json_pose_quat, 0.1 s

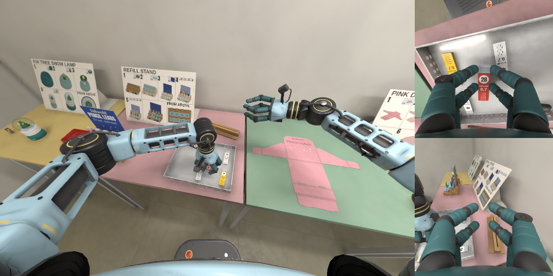R 575 -159 249, 43 86 -26, 90 -43 5, 16, tips 19 -16 131, 19 16 131, -19 16 132, -19 -16 131. L 425 -3 44, -3 -6 -100, 41 91 -7, 18, tips 19 18 131, 19 -17 131, -19 -17 131, -19 17 131. Base. Head 1 49. Camera 132 -1 583, 65 1 -76, 1 -100 0
{"right": {"position": [0.575, -0.159, 0.249], "rotation": [0.308, -0.664, -0.434, -0.526], "gripper": 0.016, "thumb": [0.019, -0.016, 0.131], "index": [0.019, 0.016, 0.131], "middle": [-0.019, 0.016, 0.132], "ring": [-0.019, -0.016, 0.131]}, "left": {"position": [0.425, -0.003, 0.044], "rotation": [0.009, -0.211, -0.977, 0.034], "gripper": 0.018, "thumb": [0.019, 0.018, 0.131], "index": [0.019, -0.017, 0.131], "middle": [-0.019, -0.017, 0.131], "ring": [-0.019, 0.017, 0.131]}, "base": [0.000, 0.000, 0.000], "head": [0.009, 0.861]}

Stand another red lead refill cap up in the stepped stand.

{"right": {"position": [0.575, -0.158, 0.249], "rotation": [0.307, -0.664, -0.434, -0.526], "thumb": [0.019, -0.017, 0.131], "index": [0.019, 0.017, 0.131]}, "left": {"position": [0.446, 0.019, 0.068], "rotation": [0.026, -0.144, -0.982, 0.115], "gripper": 0.003, "thumb": [0.019, 0.013, 0.129], "index": [0.019, -0.009, 0.129], "middle": [-0.019, -0.010, 0.128], "ring": [-0.019, 0.010, 0.129]}}
